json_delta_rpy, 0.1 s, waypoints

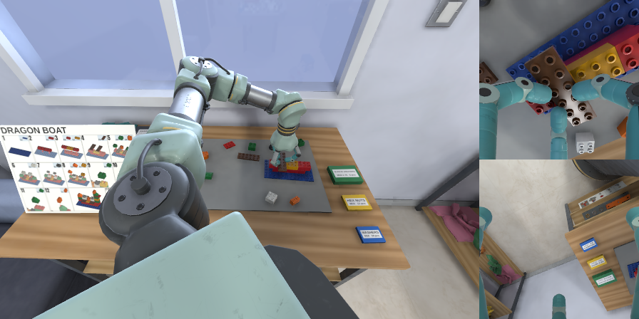R 425 -153 383, 0 0 -100, 0 100 0, 142, tips 0 -82 147, 71 41 147, -71 41 147. L 466 436 64, 3 1 -100, 79 -62 2, 22, tips 0 23 133, 14 -9 133, -15 -9 133. Base. Head 59 46. Camera 66 71 610, 35 60 -72, 86 -51 0

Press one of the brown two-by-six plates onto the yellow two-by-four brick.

{"right": {"position": {"x": 0.4, "y": -0.2, "z": -0.2}, "rotation": {"roll": 0.1, "pitch": 0.0, "yaw": 0.0}, "index": {"index_x": -0.1, "index_y": 0.0, "index_z": 0.0}}, "left": {"position": {"x": -0.1, "y": 0.0, "z": -11.6}, "rotation": {"roll": -0.6, "pitch": -0.3, "yaw": 0.0}, "grip": 0.05, "thumb": {"thumb_x": 0.0, "thumb_y": -6.6, "thumb_z": -3.7}, "index": {"index_x": -7.0, "index_y": 5.3, "index_z": -5.2}, "middle": {"middle_x": 6.9, "middle_y": 4.4, "middle_z": -5.1}}, "base": {"forward": -0.3, "left": 0.1, "turn_left": 0.0}, "head": {"pan": -0.2, "tilt": 0.0}}
